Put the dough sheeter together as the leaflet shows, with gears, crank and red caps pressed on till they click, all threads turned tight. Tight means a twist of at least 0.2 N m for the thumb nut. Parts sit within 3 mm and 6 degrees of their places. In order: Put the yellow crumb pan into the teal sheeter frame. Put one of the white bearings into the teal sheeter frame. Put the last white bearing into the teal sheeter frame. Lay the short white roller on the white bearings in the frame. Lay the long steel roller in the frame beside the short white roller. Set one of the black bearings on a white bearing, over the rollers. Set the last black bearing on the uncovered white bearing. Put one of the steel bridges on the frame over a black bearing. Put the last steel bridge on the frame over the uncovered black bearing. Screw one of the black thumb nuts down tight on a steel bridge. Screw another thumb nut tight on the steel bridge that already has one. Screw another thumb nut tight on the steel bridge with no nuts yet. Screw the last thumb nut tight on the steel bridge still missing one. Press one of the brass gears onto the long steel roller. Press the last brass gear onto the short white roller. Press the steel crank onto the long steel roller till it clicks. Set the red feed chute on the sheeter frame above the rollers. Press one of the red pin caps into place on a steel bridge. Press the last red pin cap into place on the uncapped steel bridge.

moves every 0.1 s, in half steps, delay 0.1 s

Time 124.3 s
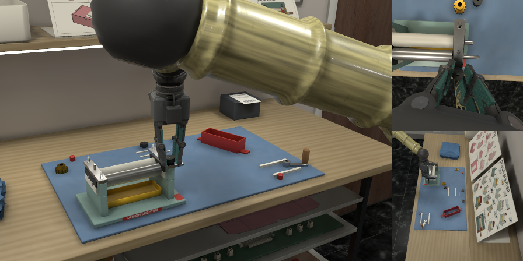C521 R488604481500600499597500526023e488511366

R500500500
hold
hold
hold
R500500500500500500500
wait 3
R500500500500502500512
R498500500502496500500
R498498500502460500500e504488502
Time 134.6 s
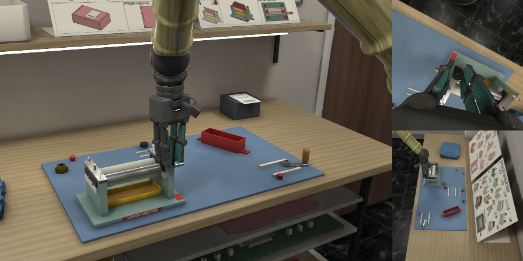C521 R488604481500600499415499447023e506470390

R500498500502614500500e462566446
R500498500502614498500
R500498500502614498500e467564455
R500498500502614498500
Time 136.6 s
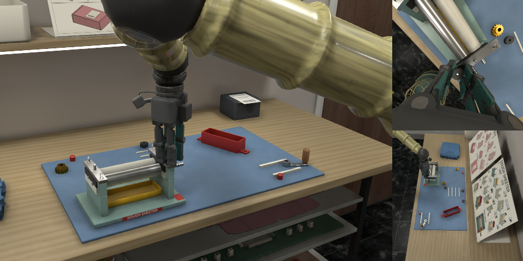C521 R488604481500600499543500591024e490505368

hold
R502494498
R502476498
R500460502500498500500
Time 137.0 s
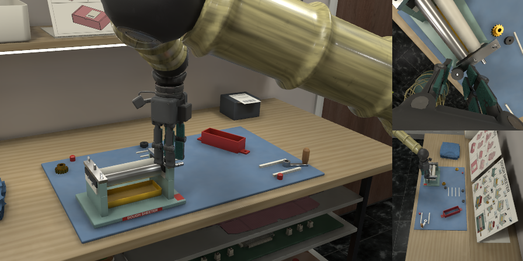C521 R488604481500600499542500591035e490505368

R502462522500484500500
R505478544500468500503e497482545
R508494572498454500500e492484575
R507506590498442500504e492484597
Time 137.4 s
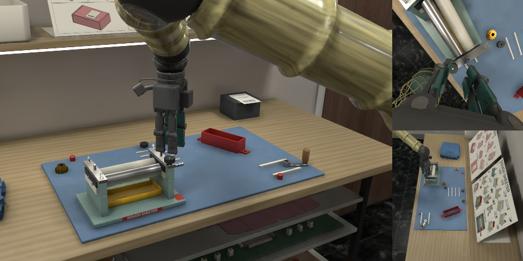C521 R489597486500600500531500595038e491500372

R507516600500432500500e496484611
R505524600502424502503e500486615
R502530596500420502500e504490612
R502532594500420502500e508494610
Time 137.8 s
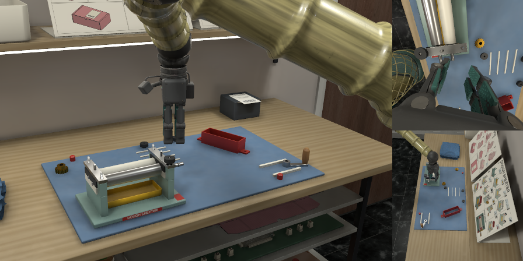C521 R490600503500600499490501599044e490496395

R502532592502420502503e511496605
R501530588502418502506e515498599
R501530586502418502500e521498600
R501530588502420502500e525500600
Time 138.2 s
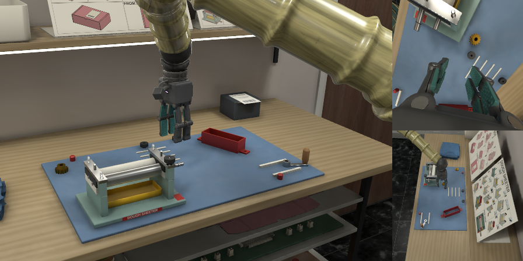C521 R490608526500600499430501571051e492496419

R501532588504420502500e527504600
R502532590504420502503e530508597
R500532593504420502500e535512599
R500532595506422503500e539516598
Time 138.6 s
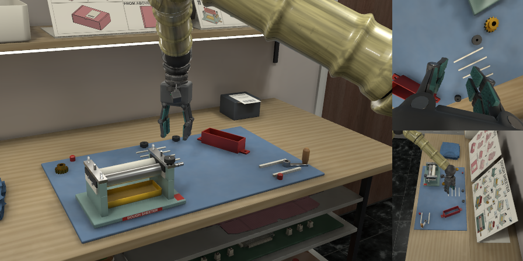C521 R490615545500600500402500519054e497497441

R502530590508430503500
R500528580508440501500
R499522564506452501500
R500516552504462500500
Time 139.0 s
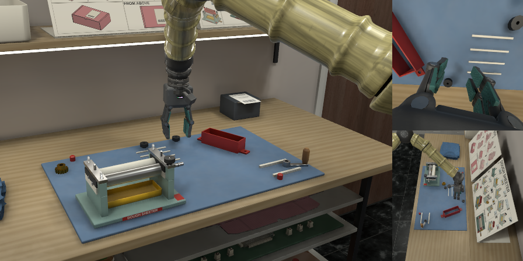C521 R490622565498600503405499468054e505501460

R500508540500470498500
R499504530496476496500
R500506516496484496500e511550545
R501510506498490498500e506556542
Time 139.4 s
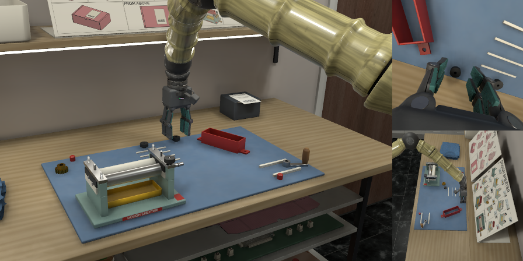C521 R489626576498600502415500448054e510505470

R502502496500494500500
hold
hold
hold
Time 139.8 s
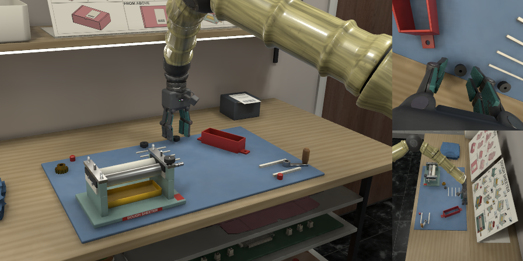C521 R489630580500600499419500442054e510504469

R498498484500500500486
R499506488
R497512490
R495514492
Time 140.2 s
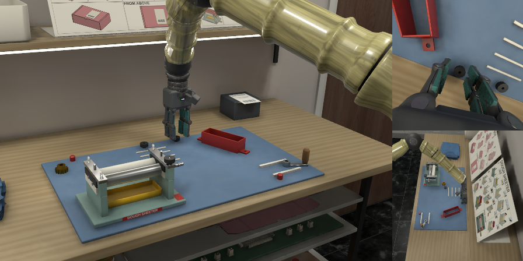C521 R490629579500600500418500442040e510501467

R493514495
R494514497
hold
hold
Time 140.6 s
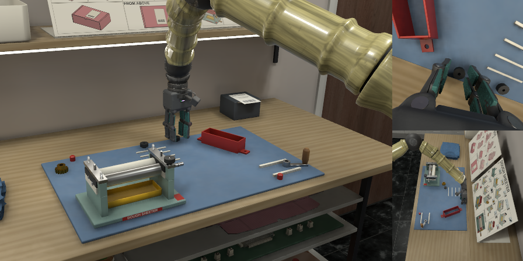C521 R490630578500600500418500442040e510503468

hold
R498508496500500500476
hold
hold
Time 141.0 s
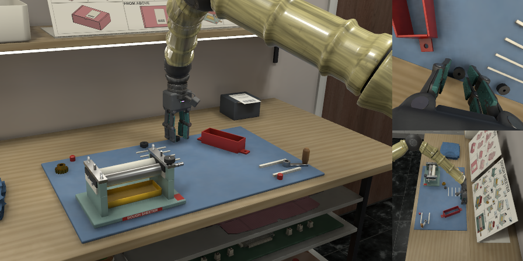C521 R490630578500600500418500442039e510504469

R495504494
hold
R498504496500498500492
R498504496
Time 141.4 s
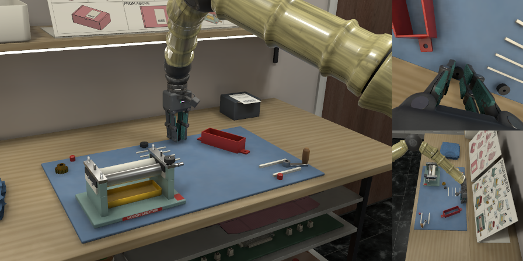C521 R489630578500600500418500442022e510505469

hold
hold
hold
hold
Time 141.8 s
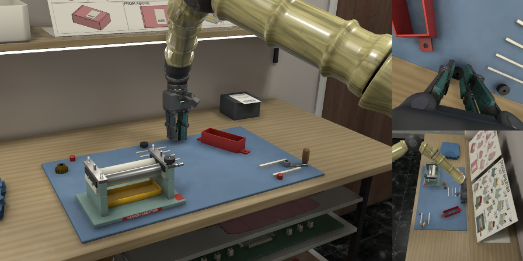C521 R489631578500600500419500442022e510505470

R497506494
R497506490
hold
R495508492498500500500
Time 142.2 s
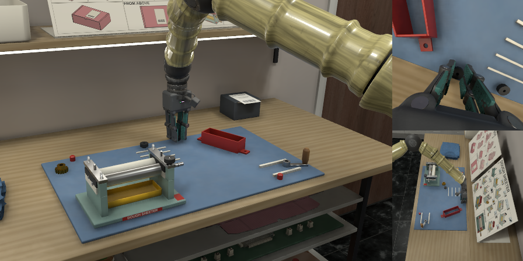C521 R489631578500600500419500442022e510505470

hold
hold
R497494490502494502500
R498484484504488502500
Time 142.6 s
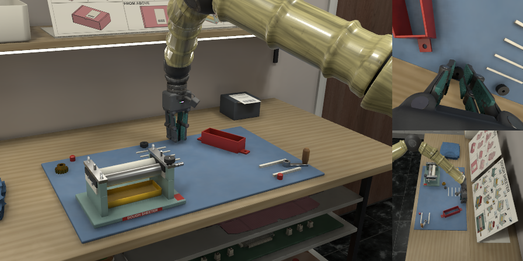C521 R489631578500600500418500442022e510506470

R497480472506480503500
R498484462506472503500
R495482452506462501500e503504508
R492480445502454498500
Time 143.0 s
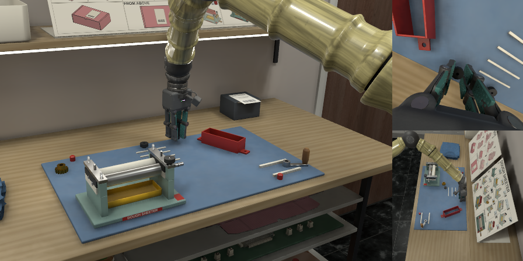C521 R489627573497600504427501431022e511498466

R489474433500444496500
R488470427497434494500
R486466423497424494500e515490512
R486466425497420494500e518488514
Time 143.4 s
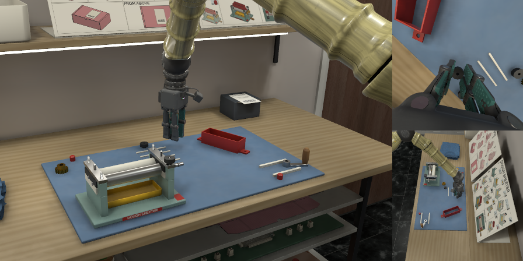C521 R487622561497600504461502408022e513486459

R486468427497420494500e522488520
R487470431496420496500e525488524
R487472435496420496500
R485474437498420498500
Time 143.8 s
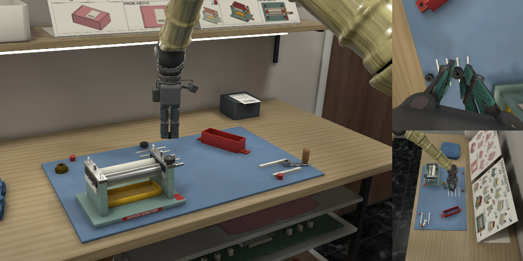C521 R485614545499600502519502402022e520474454

R486476441498420498500
R488478441498420498500e536478518
R486476441498420498500e537474510
R486478441498420498500e541468506
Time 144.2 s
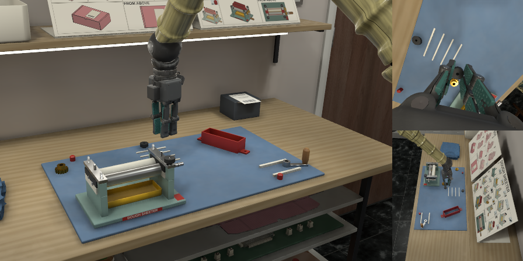C521 R482607530500600501572501430022e528465455

R486476439498418498500e546462501
R487470431498420500500e548460497
R488460423498422500500e545460491
R489462419498428500500e542466494
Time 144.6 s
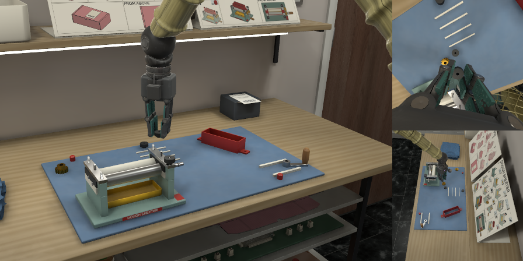C521 R479602517500600500599500483022e538457454

R492472428500438500500
R494486444500450500500
R494508466498468500500
R497526488498484500500
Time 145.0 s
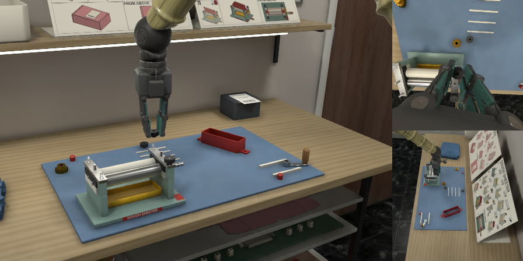C521 R477596502500600501595500530022e545451452

R496526502498494500500
hold
hold
hold
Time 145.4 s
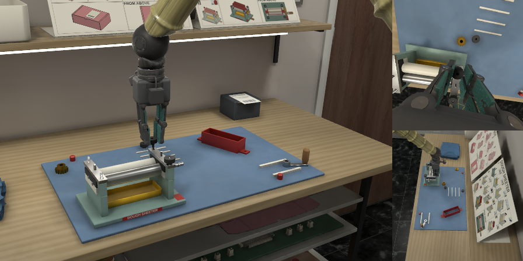C521 R476600501500600499593500537022e545453455

hold
hold
R504496496
R504496500
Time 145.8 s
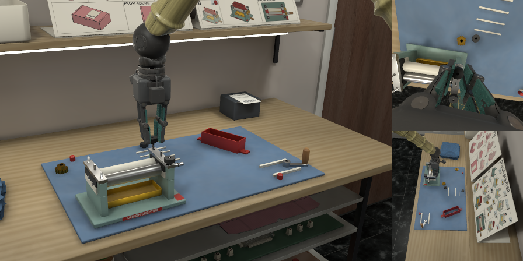C521 R476599500500600500593501537022e545452454

R502498504
hold
hold
hold
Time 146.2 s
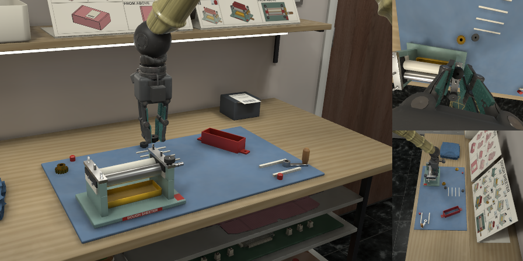C521 R477599500500600499593501537022e545452455

R501492494
hold
R502500498
R500506502502502500500
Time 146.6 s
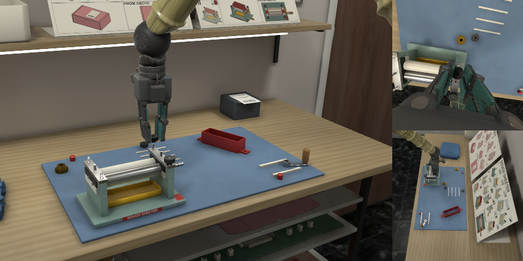C521 R477598500500600500593501537022e546452454

R498510504
R500510502
R502506498
R502506496
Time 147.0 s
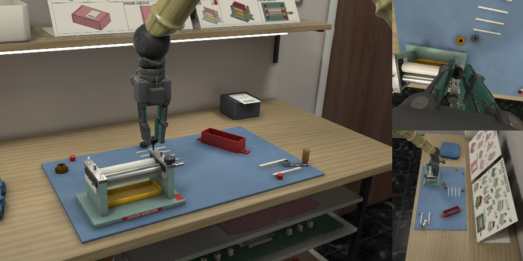C521 R477600500500600500593500536022e544453455

R502506498
R502510498
R502514500
R500500500500500500500
hold
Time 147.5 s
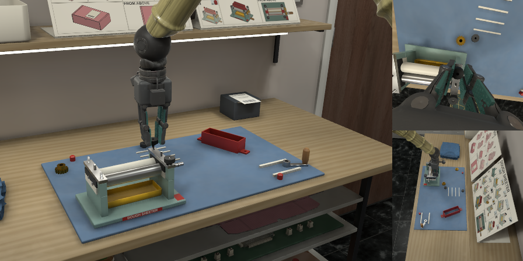C521 R477600500499600501593500536022e544453455

hold
hold
hold
hold
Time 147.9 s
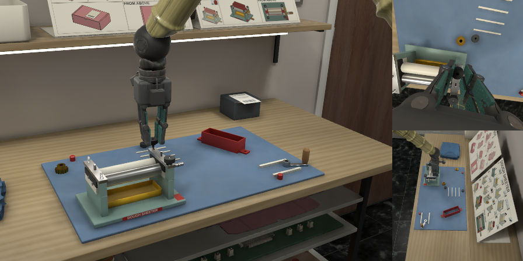C521 R477600500499600501593500536022e544453455

R502496498498500498500
R502492498
hold
hold
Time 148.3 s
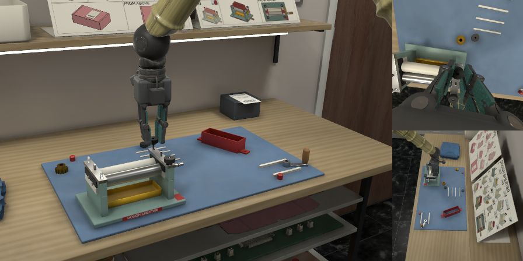C521 R477600500500600500593500536022e544453455

hold
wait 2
R500500500
R500502504
R500502504
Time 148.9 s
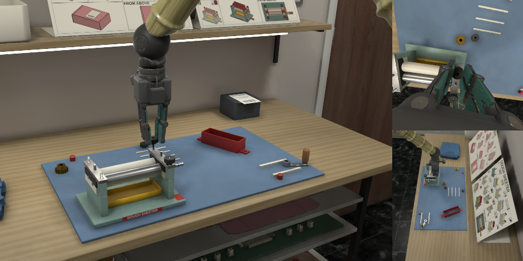C521 R477600500500600500593500536022e544453455

hold
hold
hold
R502500500
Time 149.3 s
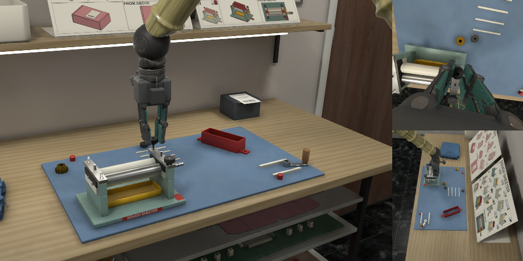C521 R477600501500600500593500536022e544453456

R500504500
R500508500
R500508498
R500512500
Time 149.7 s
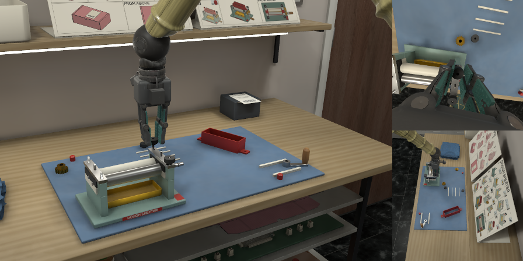C521 R477601501500600500593500536022e544454456

R500514500
R500510500
R502508500
R500508500
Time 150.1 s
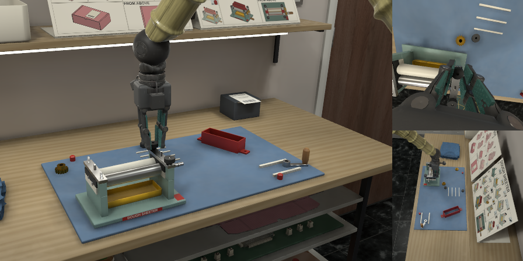C521 R477603501500600500593500536022e543455457

hold
R500500500
hold
hold
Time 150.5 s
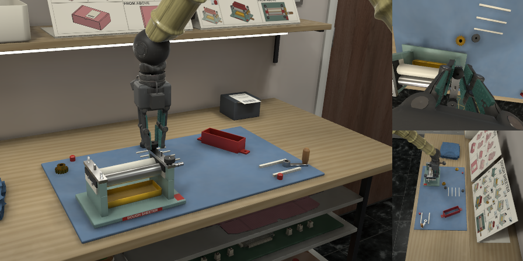C521 R477603501500600500593500536022e543455457

hold
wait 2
R500500500500508500500
R500500500502546500500
R502500500502586500500
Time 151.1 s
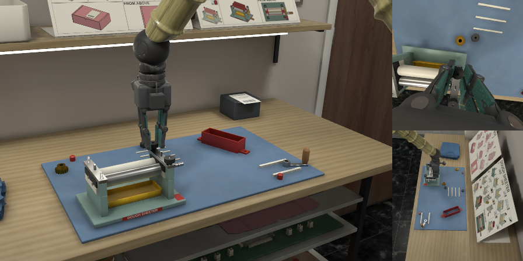C521 R477603501500600500595500531022e543455457

R500500500502608500500e442504430
R500500500502612500500
R502500500502614500500e433514421
R502500500502614498500
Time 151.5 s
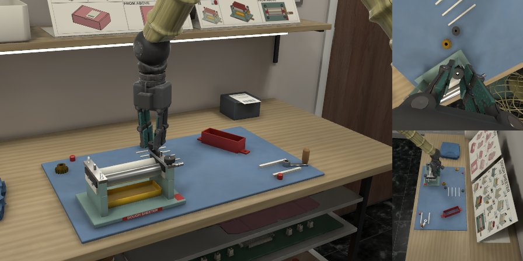C521 R477603501500600499589500455022e533455444

R502500500502614498500
R502500500502612498500e435532422
R502500502500612498500
R502500500502614498500e436544424
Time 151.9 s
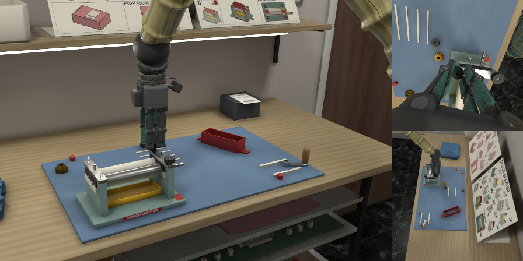C521 R477603501500600499537499407022e521459429

R502500500502614498500e436548424
R502500500502614498500
R502500500502612498500e441556434
R502500500500612498500
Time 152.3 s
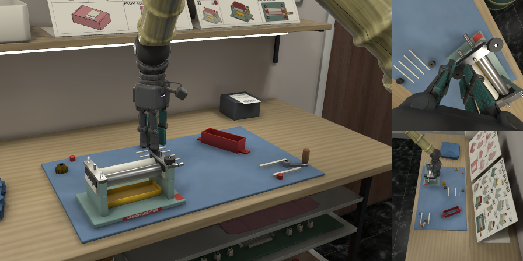C521 R477603501500600499456499410022e509468415

R502500500500614498500e450562441
R502500500502614498500
R502500500502612498500e457562450
R502500500502612498500
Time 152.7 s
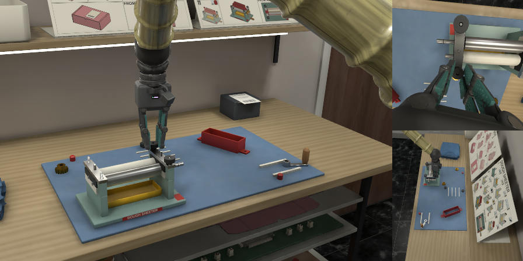C521 R477603501499600499402499482022e499480403

R502500500500614498500e464562460
R502500500500614498500
R502500500502614498500e470560465
R502500500502612498500e473558469
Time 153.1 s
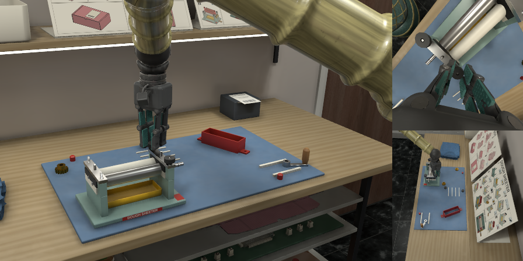C521 R477603501499600499420500560022e492491395

R500500500500610498500e477554472
R500500500500610498500
R500500500500608500500e482550478
R500500500502608500500
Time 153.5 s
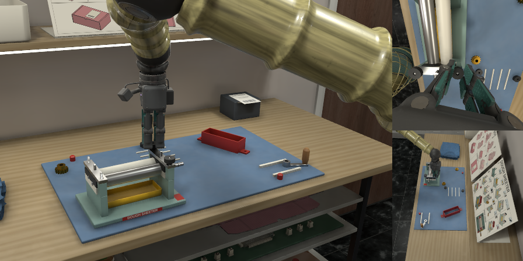C521 R477603501499600499489501599022e488502389

R500500500502608498500e484546484
R500500500500608500500e486544485
R500500500500606500500
R500500500502606500513e491536487
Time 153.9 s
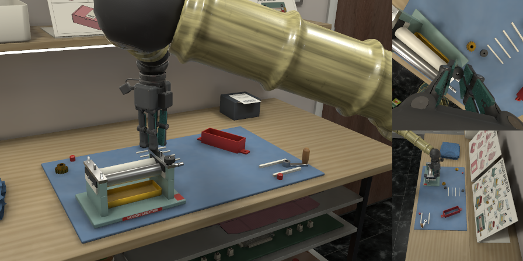C521 R477603501499600500563501578022e485511386

R500500500502582500500
R500500500500542500500
R502500500500486500500e500500500
R502500500500432500500
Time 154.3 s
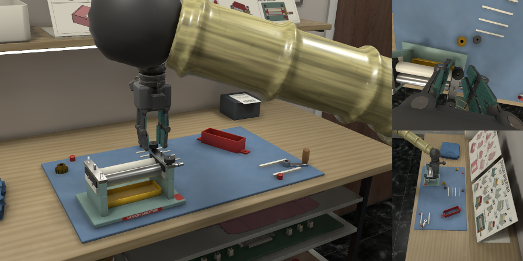C521 R477603501499600500591500542035e483516384

R500498498500402500500e507474509
R500496498500394500500
R502500498500394500500e511464509
R502498500500394500500
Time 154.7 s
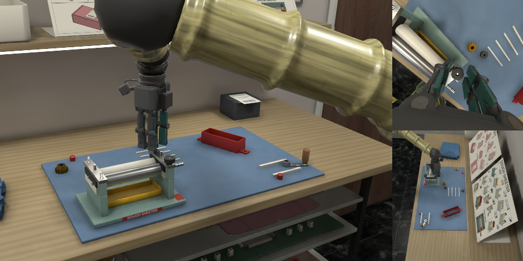C521 R477603501499600500551500586035e485510386

R502498500500394500500e514462515
R500498498500392500500
R500498498500392500500e516460516
R502498498500394500500
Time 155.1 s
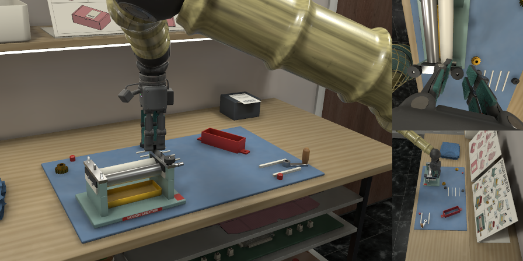C521 R477604501499600499464500593035e488502390

R502498500500394500500e518456522
R502498500500392500500
R500498500500390500500e525450530
R502498498500388500500e527452531
